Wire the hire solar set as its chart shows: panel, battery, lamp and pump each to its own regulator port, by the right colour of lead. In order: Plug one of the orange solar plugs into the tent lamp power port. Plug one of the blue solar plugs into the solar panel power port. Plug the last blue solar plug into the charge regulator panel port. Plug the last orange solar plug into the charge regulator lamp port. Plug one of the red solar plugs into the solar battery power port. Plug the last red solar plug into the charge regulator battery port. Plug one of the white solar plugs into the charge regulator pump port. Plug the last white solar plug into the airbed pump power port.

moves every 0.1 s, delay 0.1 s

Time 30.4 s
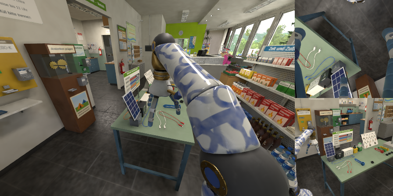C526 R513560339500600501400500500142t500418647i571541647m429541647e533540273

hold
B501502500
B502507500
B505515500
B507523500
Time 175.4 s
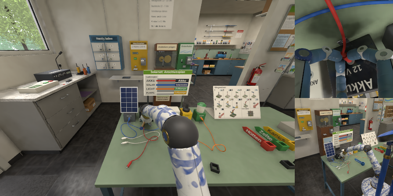C526 R500631413500579561444449565008t500488630i512508634m490498630e522552302

R500497506503500500500
R501498507503500500500
R501498508503500500500
R501499509503501501500
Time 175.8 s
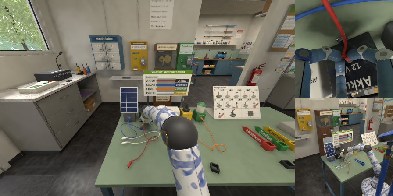C526 R500630414500577564443448564008t500488631i512508634m491497629e522552302

R501500508
R501499506502500500500
R501499507
Ri483490488m512502494
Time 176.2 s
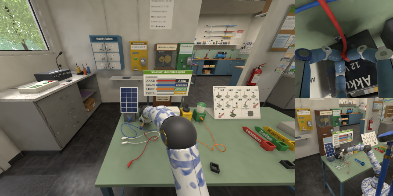C526 R500630415500575566444446562008t500488631i512508633m491496629e521552302

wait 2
R502500504
R502500501
R502500498
R502500497i483489487m512501492
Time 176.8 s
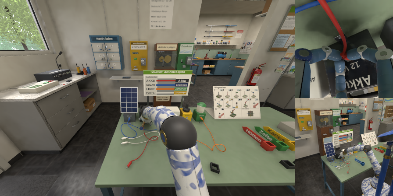C526 R500630415500575566444445562008t500488632i512508633m491497629e521552301

R501499497
R501499498t500506495i487490490m509498493
Rt500502499i495496497m504500498
Rt500499500i501500500m499500500
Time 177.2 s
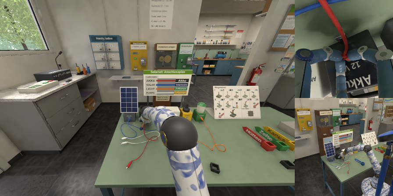C526 R500630414500575566444445562007t500489632i512509634m491498630e521552300

Rt500498500m499501500
Rt500497500i502500500m498501500
Rt500497500i502500500m498501500
Rt500494500i505502499m494505500
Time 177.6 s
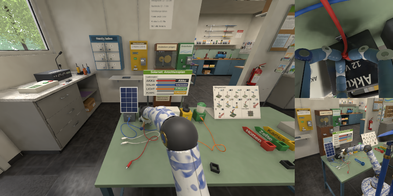C526 R501630414500575566444445562011t500487632i513510635m490498630e521551300

Rt500491500i509503498m491509501
Ri506502499m492510502
Ri503500499m495508502
Rm495506503
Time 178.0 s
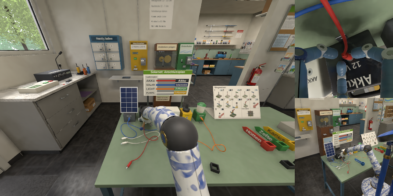C526 R501630414500575566444445562025t500478632i520512633m484505630e521551300

Rm495507503
Rt500500501m495508503
R500499499m495509503
R499499497m495509503
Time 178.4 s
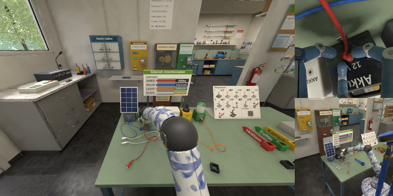C526 R501630413500575566444445562028t500477632i520512633m482507631e521551300

R499499495m495509503
R500499493
hold
R500500498m501497499
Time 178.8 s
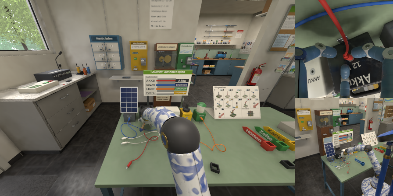C526 R500630411500575567444445562034t500477633i520512633m477516634e521550298

Rm503495499
hold
R500499499m502497499
R500494494
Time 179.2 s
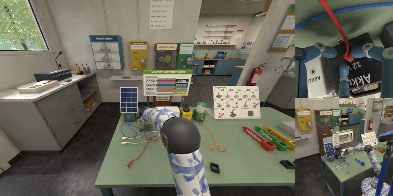C526 R500630410500575566444445562031t500477633i520512633m480512633e521550297

R500488489500499499500
R499484484498495496500
R499485481496489493500
R497486477493481489500
